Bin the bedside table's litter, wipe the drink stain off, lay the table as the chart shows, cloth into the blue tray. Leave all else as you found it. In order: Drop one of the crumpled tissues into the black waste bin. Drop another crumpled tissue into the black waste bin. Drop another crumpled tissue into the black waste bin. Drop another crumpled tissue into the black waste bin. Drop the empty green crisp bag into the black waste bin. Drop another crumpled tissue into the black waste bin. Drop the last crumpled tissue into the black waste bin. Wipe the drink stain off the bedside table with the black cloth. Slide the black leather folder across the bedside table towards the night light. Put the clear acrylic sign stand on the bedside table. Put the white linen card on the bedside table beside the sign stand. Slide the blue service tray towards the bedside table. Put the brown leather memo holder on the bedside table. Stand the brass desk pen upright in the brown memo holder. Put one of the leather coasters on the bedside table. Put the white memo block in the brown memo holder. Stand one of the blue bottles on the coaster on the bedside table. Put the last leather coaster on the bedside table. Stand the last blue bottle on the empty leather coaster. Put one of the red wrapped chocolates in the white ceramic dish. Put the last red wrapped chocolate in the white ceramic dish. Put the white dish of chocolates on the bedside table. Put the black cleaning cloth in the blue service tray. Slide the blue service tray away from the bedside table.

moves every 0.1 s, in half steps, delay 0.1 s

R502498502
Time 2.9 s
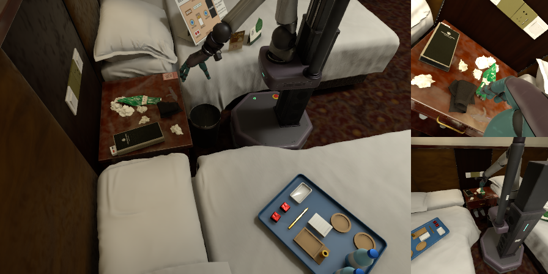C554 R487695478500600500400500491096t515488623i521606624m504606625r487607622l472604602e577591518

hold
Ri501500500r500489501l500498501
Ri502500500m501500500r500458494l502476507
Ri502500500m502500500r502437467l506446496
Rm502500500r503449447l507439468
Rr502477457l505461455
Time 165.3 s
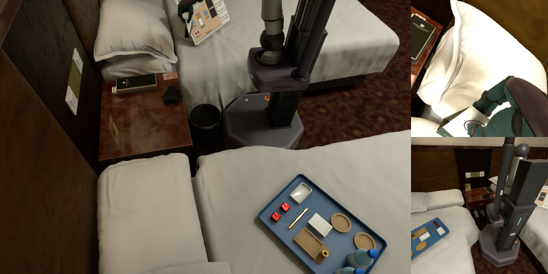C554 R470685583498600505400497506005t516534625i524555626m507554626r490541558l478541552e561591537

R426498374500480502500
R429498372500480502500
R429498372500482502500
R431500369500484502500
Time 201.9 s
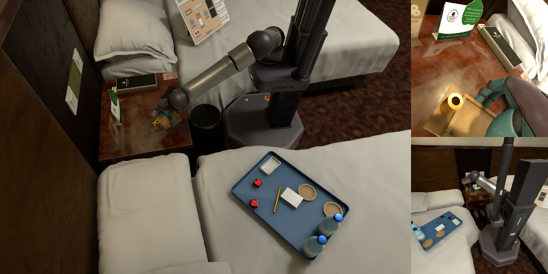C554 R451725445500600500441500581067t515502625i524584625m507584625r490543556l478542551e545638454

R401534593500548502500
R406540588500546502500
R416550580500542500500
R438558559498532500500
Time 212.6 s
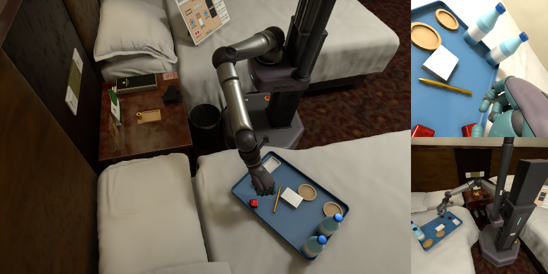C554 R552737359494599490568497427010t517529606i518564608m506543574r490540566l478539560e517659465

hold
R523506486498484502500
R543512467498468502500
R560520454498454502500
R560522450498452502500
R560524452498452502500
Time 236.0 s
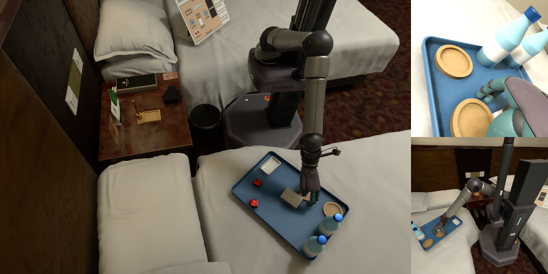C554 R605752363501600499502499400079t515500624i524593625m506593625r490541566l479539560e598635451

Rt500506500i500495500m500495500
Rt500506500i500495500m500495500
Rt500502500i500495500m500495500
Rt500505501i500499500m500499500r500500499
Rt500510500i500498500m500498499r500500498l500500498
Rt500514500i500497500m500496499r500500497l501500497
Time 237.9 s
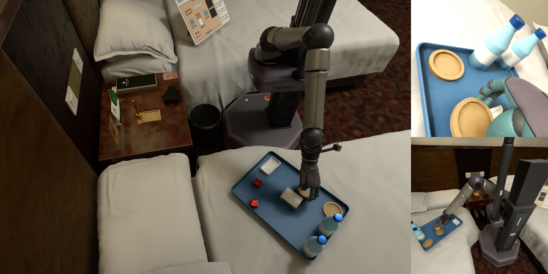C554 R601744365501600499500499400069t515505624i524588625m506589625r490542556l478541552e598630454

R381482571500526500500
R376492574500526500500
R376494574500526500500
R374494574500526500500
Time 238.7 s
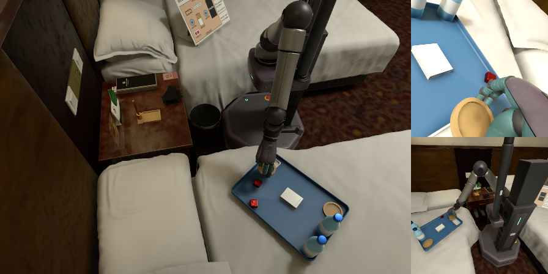C554 R561740388501600498471498404069t515505624i524588625m506588625r490542556l478541551e577615463

R377494578500528502500
R379496579500528502500
R381494581500528502500
R380496583500530500500
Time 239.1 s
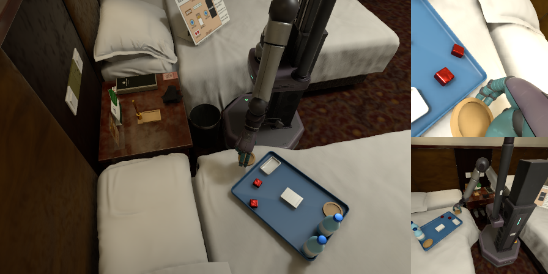C554 R540739401500600498456498410069t515505624i524588625m506588625r490542556l478541551e566611468

R380494583500530500500
R382494583502532500500
R382494585502532500500
R383494588502532500500
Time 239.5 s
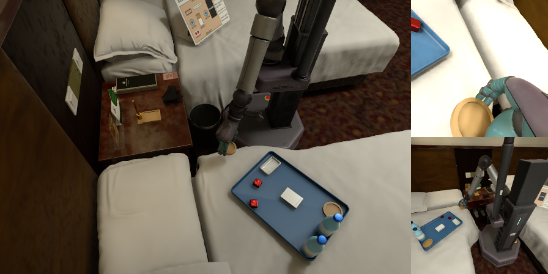C554 R520739415500600498441498419069t515505624i524588625m506588625r490542556l478541551e555609474

R383494588500532500500
R385494588500532500500
R385494588500532502500
R385494588500532502500
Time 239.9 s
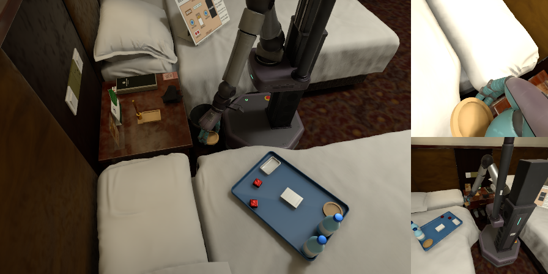C554 R501738429500600498427499431069t515505624i524588625m506588625r490542556l478541551e547608480

R385494588500532502500
R385496590500530500500
R385496590502530500500
R385494590502528500500
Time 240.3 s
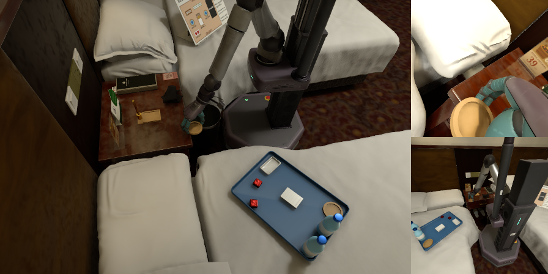C554 R482737443499600498416499445069t515505624i524588625m506588625r490542556l478541551e539609487

R387494588502528500500
R385492588500528502500
R385494588500528502500
R385492588500526502500
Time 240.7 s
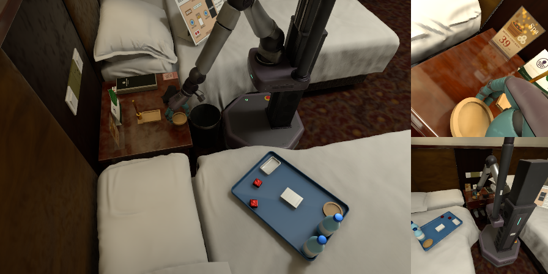C554 R462737458499600499408499460069t515505624i524588625m506588625r490542556l478541551e531611492

R385494590500526500500
R385494590500526500500
R385494590500524500500t499512500r500501500l500500499
R385492588500524502500
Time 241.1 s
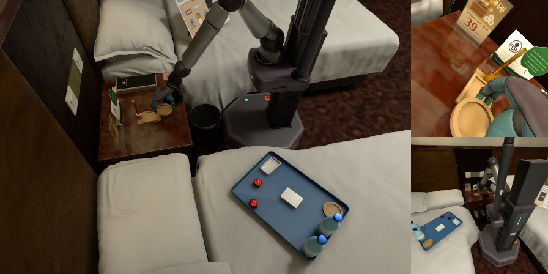C554 R443736472499600499403499474069t515505624i524588625m506588625r490542556l478541551e523615498

R385492588500524502500
R385492588500524502500
R387496588502524500500
R397508582500522500500
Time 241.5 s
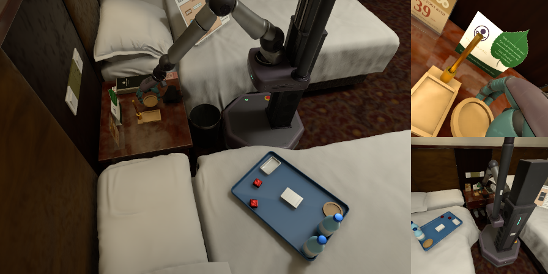C554 R424735487499600500401499487069t514505624i524588625m506589625r490543556l478541551e515621502

R411524571500520500500t502512500
R442542548
R471548525
R492536509
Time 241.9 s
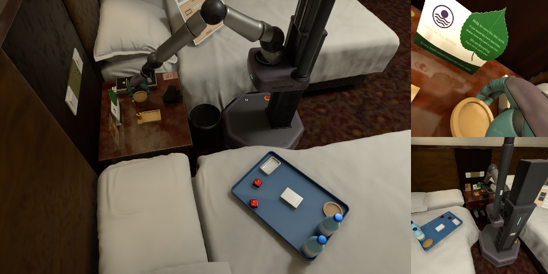C554 R410740497500600500400500497069t515505624i524588625m506589625r490543556l478541551e507631504

hold
hold
hold
hold
R502500498502500502500
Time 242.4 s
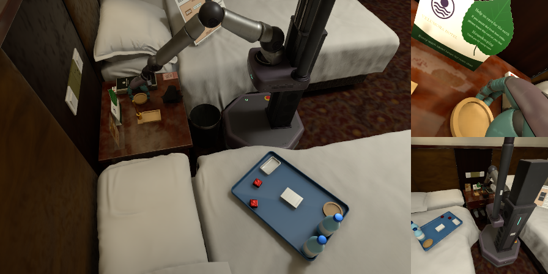C554 R409743498499600500400499498069t515505624i524588625m506589625r490543556l478541551e505634504

R502502498
R502504498
R502504500
R502506502
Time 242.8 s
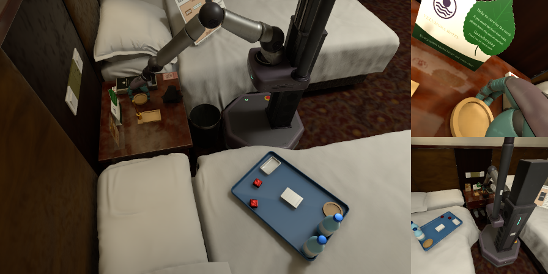C554 R409744497498600501400498498069t515505624i524588625m506589625r490543556l478541551e505634503

R502506500
R502508502
R502508500t500511500
R502498500t500505500i500497500m500498500
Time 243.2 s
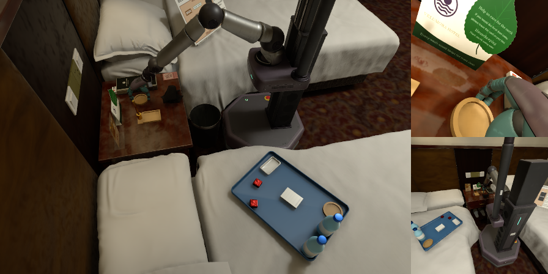C554 R409745497498600501400498498069t515505624i524588625m506588625r490543556l478541551e504635503

Rt501500500i500501500m500501500
R502498502t500498500i500503500m500503500
Rt500496500i500505500m500504500
Rt500490500i500509500m500510500r500499502l500499502
Rm500507500r500497504l500499503
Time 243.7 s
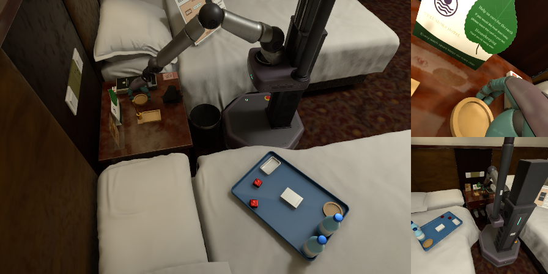C554 R409745498498600501400498498076t515501624i524593625m506592625r490543556l478541551e504635503

Rt500496500i500504500r500498506l501498506
Rr500499504l501500504
Rl501500502e497500507
Rr500500502l500500502e495500515
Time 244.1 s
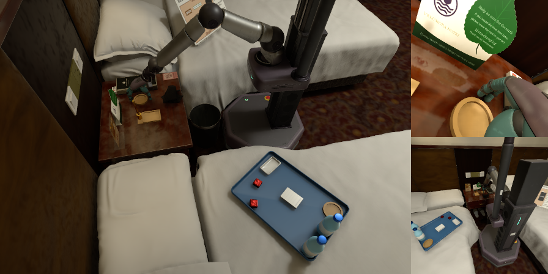C554 R409745498498600501400498498089t515495624i524599625m506598625r490540562l478540556e504635503

Rr500500502e495498524
Rr500500502e495498527
Rr500500502l500500502e494498529
Rr500500502e494498529
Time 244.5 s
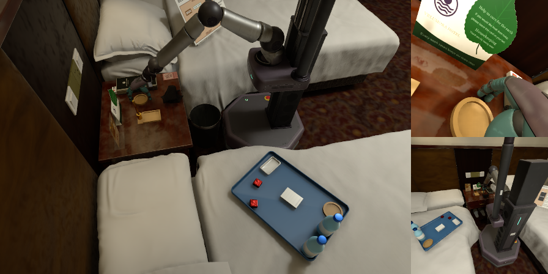C554 R409745498498600501400498498088t515495624i524598625m506598625r490540564l478540558e504635506

Rl501500501e494500531
Re494500531
Re494502533
Re493502537
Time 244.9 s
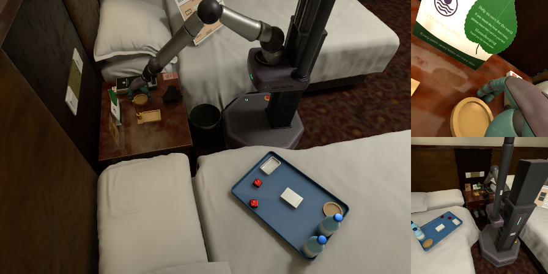C554 R409745498498600501400498498088t515495624i524598625m506598625r490540566l479540559e503634511

Re492504539
Re492506543
R502494500t500506500i500494500m500494500e493504546
R509474494m500490500e503488537
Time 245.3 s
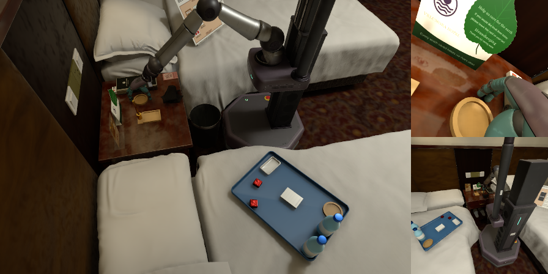C554 R409745498498600501400498498088t515495624i524598625m506598625r490540566l479540559e502634517

R521452486500498500500t500505500i500495500m500495500
R550444463500494500500t500505500i500495500m500496500
R581452438500490500500i500497501m500499500
R603462418500488500500t500509501i500496501m500496500r500500498l500500498
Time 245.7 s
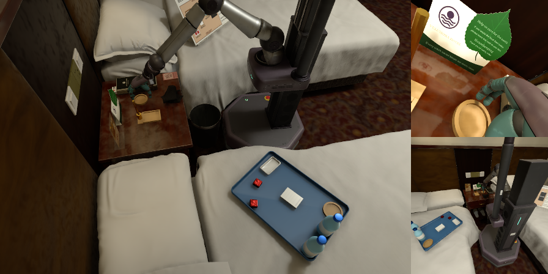C554 R414738494498600501400498496073t515503624i524590625m506590625r490540566l479540559e504630521

R613466412500488500500t500502500i500499500m500499500r500500501l500499500
R615468412500488498500t500505500i500497499m500498499r500500499l500500499
R617470412498488498500t500499500i500503500m500499500r500500501l500500501
R615470412498488498500t500498500i500501500m500501500
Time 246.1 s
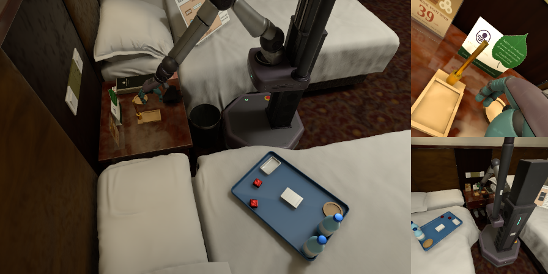C554 R432732479498600500401498489064t515508625i524587625m506587625r490540565l479539558e516618507

R617472410498488500500
R617474410500488500500
R617476410500486500500i500499500e586466443
R615478412500486498500e581470459
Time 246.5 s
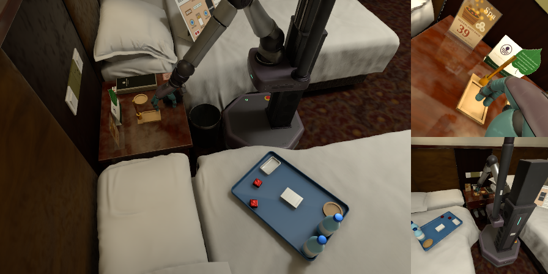C554 R451728464498600500402498482068t515506625i524589626m506589625r490540566l478539559e530610494

R615480412500484498500e578474466
R617484410500484498500e578478466
R617484410500484500500e575480470
R619488411500484500500e570484475
